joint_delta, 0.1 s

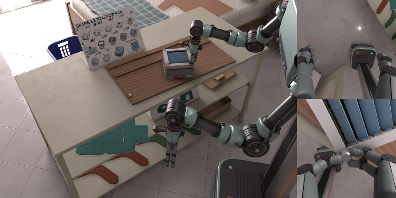R joints 14 21 87 21 -100 94, 490 -368 116, 1 0 -100, -9 -100 0, 10, tips 0 -16 129, 12 14 131, -12 9 129. L joints 21 14 94 15 -115 91, 512 318 193, 0 0 -100, 0 -100 0, 126, tips 0 75 145, 12 -74 147, -12 -74 147. Torso joints 853. Base. Camera 450 1027 1214, 15 -68 -71, -98 -20 -2

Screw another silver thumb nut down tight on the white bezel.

R500500500502500780490t500518489i500482489m500488493 B500500500
